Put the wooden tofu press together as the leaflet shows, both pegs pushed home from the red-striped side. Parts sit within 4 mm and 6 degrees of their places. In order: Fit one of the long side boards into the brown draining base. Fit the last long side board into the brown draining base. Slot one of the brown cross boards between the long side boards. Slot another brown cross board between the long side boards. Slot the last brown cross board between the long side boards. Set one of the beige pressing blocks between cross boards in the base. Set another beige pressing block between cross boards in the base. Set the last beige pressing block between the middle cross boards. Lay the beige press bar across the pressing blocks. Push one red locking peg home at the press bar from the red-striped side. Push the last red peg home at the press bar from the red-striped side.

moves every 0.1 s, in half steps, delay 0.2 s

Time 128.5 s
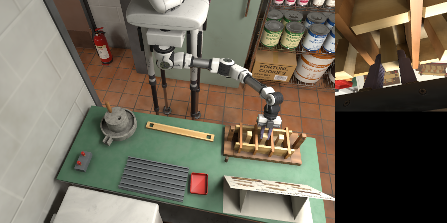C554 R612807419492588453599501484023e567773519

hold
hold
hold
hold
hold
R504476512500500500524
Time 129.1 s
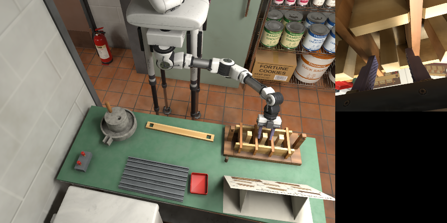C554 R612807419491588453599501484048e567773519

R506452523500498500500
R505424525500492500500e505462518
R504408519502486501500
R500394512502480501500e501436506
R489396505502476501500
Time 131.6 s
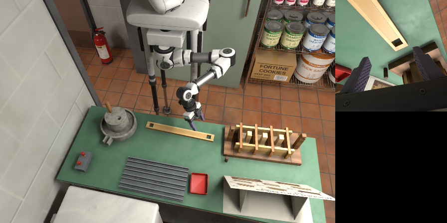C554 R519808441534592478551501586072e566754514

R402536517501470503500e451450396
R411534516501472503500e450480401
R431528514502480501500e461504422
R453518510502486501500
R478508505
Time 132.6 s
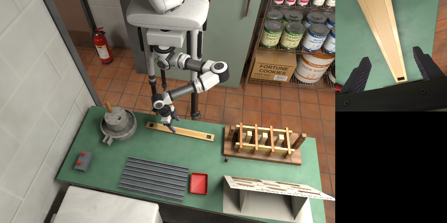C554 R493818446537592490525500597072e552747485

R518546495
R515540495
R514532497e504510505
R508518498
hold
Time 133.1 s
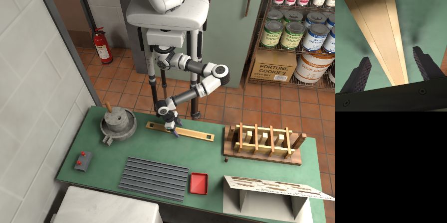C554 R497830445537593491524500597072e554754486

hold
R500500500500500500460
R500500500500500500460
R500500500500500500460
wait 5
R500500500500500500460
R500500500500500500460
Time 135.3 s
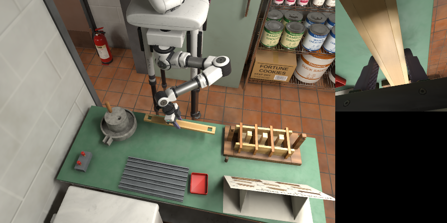C554 R498804444536593491524500597043e555739493

R555426489500496500500e513478549
R586456482500496500500e524496561
R601482480
R607496479501498498500
R608500478
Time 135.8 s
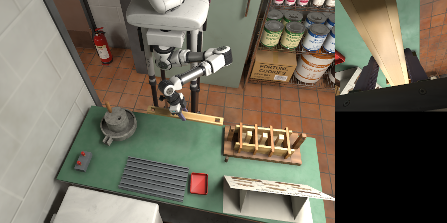C554 R508785442536593492522500598043e557735502

R608502478499496497500e517514547
R608502478e513512542
R608500478500498500500e511514534
R608502478500498500500e509514527
R606502477e507514519
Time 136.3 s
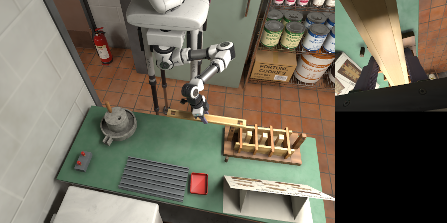C554 R537785436537593493520500598043e563740516

R606502477498498499500e506512513
R608500478e503506507
R608500478499496497500
R606500477
R606500477e500508486
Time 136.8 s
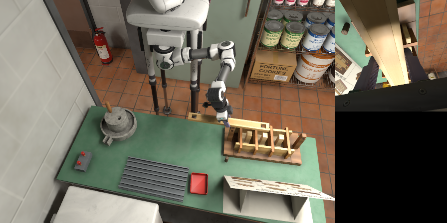C554 R565785431536593493518500598043e565743521

R606500477500498500500e498504482
R606500477e497508472
R605500475499498497500e495510463
R599500477499498497500e493508460
R581500482e493504460
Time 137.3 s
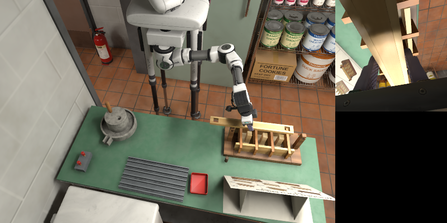C554 R594785425536593494516500599043e564745516

R558500485
R533498490
R513498494
hold
hold
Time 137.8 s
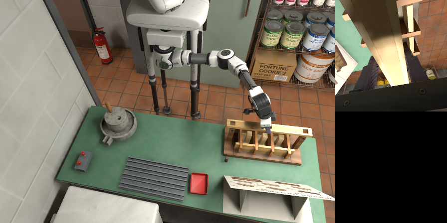C554 R613785421537593494515500599043e563747508

hold
hold
R499510497
R499520497
R499522497498500499500
R500518500
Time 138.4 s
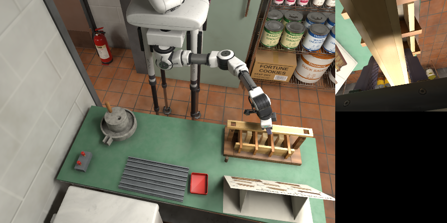C554 R613787420537593494515500599043e563748508

R499516502
R500516500
R500526500
R497542501e504514501
R497542501
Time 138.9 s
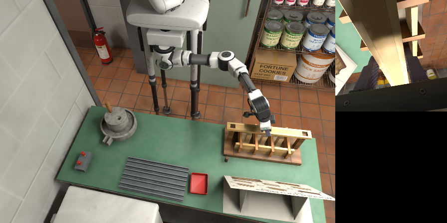C554 R613791420538592493515501599043e564750509

R497530501
R497522501
R497518501
hold
hold
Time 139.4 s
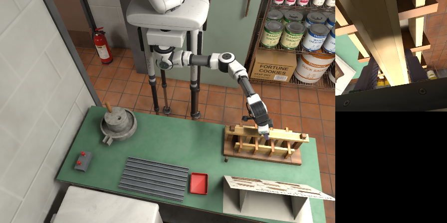C554 R613800420538592493515501599043e564754509

R498502499502500501523
hold
hold
hold
hold
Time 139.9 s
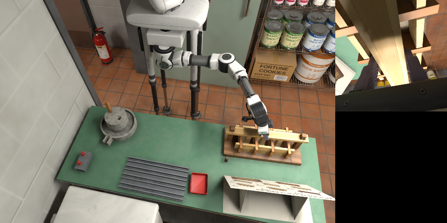C554 R613801420538592494515501599043e564755509

hold
R500500500
hold
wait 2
R491476503
R481450504
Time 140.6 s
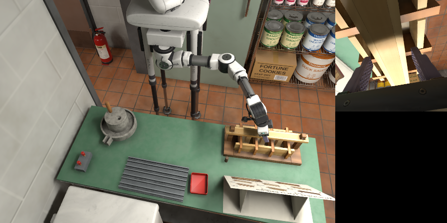C554 R613801420538592494515500599066e564755509

R479424503498506499500e496460509
R478414500497514501500e495454511
R454430496499524502500e497466522
R426460492499532502500e502482533
R405488488497536501500e506496535
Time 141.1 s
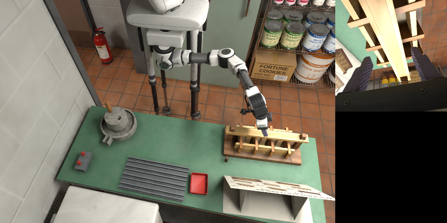C554 R606784421537592489525502597066e564746512

R393506487497536501500e507506533
R388516489497536501500e507510526
R388516489497534501500e505510518
R388516489497534501500e503510509
R388516489497534501500e503514502
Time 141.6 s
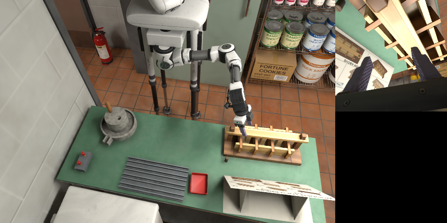C554 R581783418533592476552504585066e565746519

R387514490497536501500e502514497
R387514490499536502500e501512491
R387514490499534502500e500510486
R385514489497534501500e499508480
R385514489496536502500e498510477
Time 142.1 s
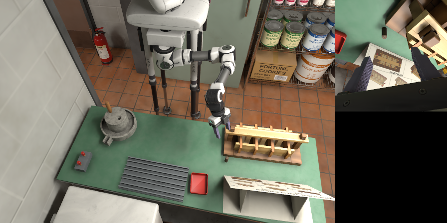C554 R552787415524591465576505565066e566749520

R387514490496536502500
R387514490497534501500
R387512490497534501500e489506455
R387512490497534501500e487502453
R387512493497536501500e485506450
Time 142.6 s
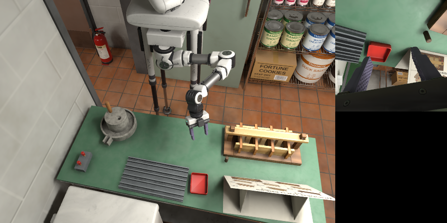C554 R521791413511589457592507537066e565752512

R386514492497536501500e483508446
R386514492497534501500e477506440
R386514492497534501500e472510434
R385512494497536501500e469508434
R386512495497536501500e465506434
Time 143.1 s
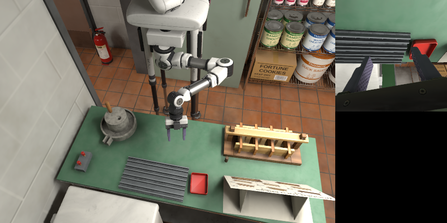C554 R488794410495588453600507503066e559754494

R386512495497534501500e462504434
R387514493497534501500
R387514493497534501500
R386512495496534499500e444506432
R385512496496536499500e442504436
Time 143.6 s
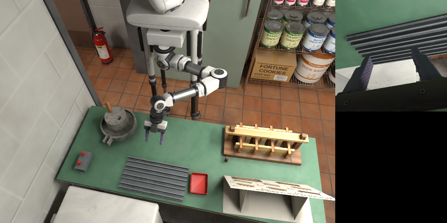C554 R461798409482587455596507474066e550755480

R386512495497536501500e438508438
R386514495497534501500e432512439
R386514495497534501500e432514443
R387512497497534501500e425512446
R388512496496534499500e425514451
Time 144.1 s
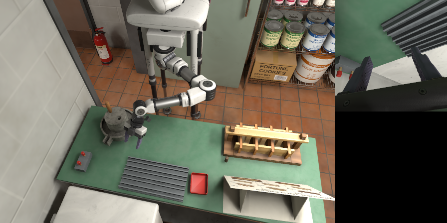C554 R430801407469586460584505445066e534757463

R388512496496536499500e420512455
R388514496497536501500e415512458
R387514497497534501500e416514464
R388512499497534501500e411516468
R390512497496534499500e408516473
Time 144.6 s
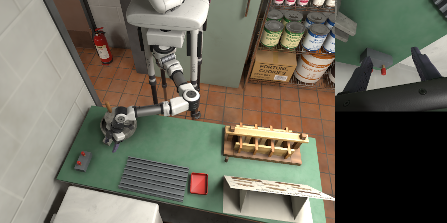C554 R400804406457585470562503421066e513760450

R395512496496532499500e409518478
R404510497497530501500e414516482
R426506499499522502500e432508491
R452504500497514501500
R477502499497508501500
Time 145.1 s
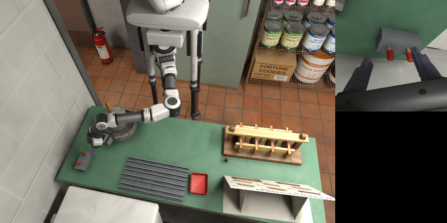C554 R373807405450585481536501407066e489765443

hold
hold
hold
R491516492502500501476
R478534486
R474542485
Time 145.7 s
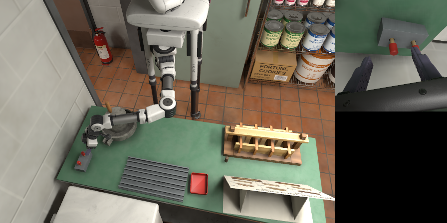C554 R368808405449584483532500405066e483765442

R474538488499500502500
R479532491
R483526496
R491516499
hold
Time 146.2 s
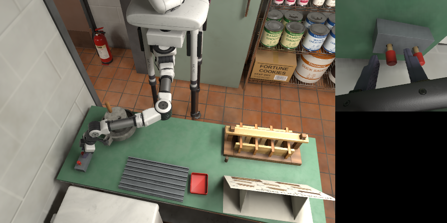C554 R362818402448584483531501405042e476772442

hold
hold
R498500499500500500460
R498500499500500500460
R500500500500500500460
R500500500500500500466
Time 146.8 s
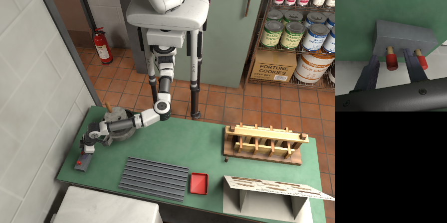C554 R361819401448584483532501405041e475772442

hold
R500500500
R500488500
R500468500e503476499
R500450500
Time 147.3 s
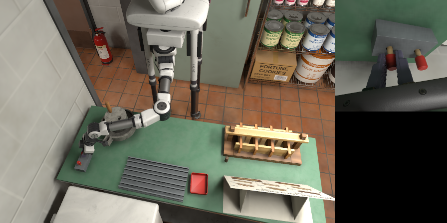C554 R361819401448584483532501405017e475772443

R502440501
R521436502
R552434501e548468500
R581436501e574470503
R592438503e585474508
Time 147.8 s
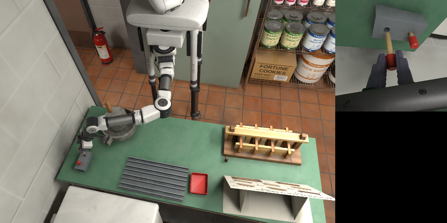C554 R364805402448584483531500405017e476766442

R595440505e585478513
R595442505503500499500e578478516
R594442502e579480521
R594442502e577480524
R596442503e575480528
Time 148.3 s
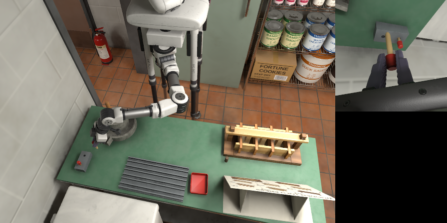C554 R388788403448584483532501405017e498759445

R596442503
R593442504
R593442504
R594442502e558480536
R596442503
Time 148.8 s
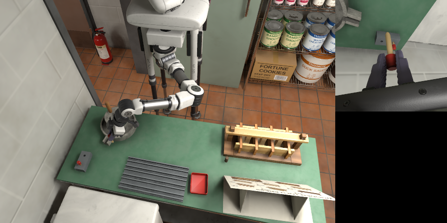C554 R413773404448584483531500405017e517754452

R593444504
R590450502
R575466502503498499500e538492530
R554486502
R531500501
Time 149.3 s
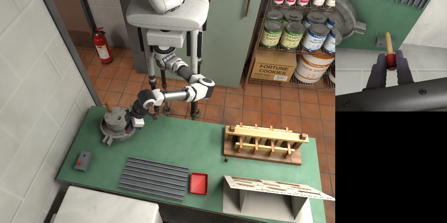C554 R438758405448584483531500405017e531751461

hold
hold
hold
hold
B498499500
B492493500
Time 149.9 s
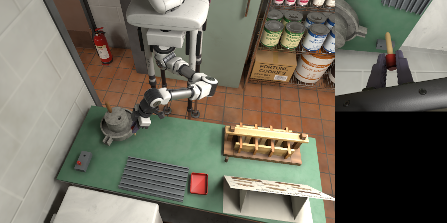C554 R443758405448584483532501405017e535751464

B484484500
B476475500
R497496505498500499500 B470469500
R499498502 B466465500
B463463500
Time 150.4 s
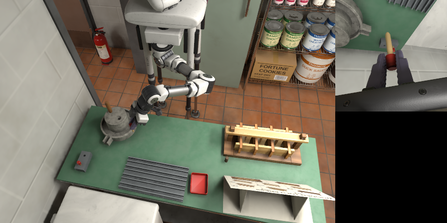C554 R439758412448584484532501405017e530751471

B462462500
B464463500
B468467500
B474473500
B481481500
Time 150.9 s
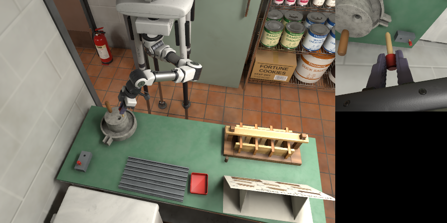C554 R422758437449584483532500405017e512751498

B489489500
hold
hold
hold
hold
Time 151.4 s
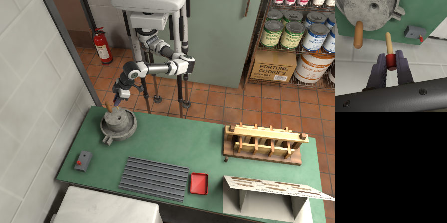C554 R416758445449584483532500405017e508751504

hold
hold
hold
R513500492505488503500
R526500486510478507500
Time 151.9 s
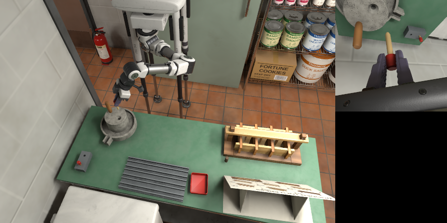C554 R416758445448584483532501405017e508751504

R535502480512470510500
R539502478512468510500
R541502477514466512500e521504519
R541502477514466512500e522498521
R543502478514466512500
